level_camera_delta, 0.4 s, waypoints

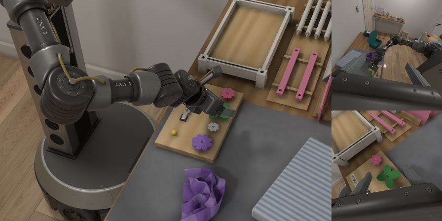R 87 1127 1041, 53 74 42, 62 0 -78, 87. L 49 591 1235, -39 45 -81, -90 2 44, 110. Camera 1994, -4 74 67, 100 5 0

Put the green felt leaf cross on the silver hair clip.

R500521500 L500500500
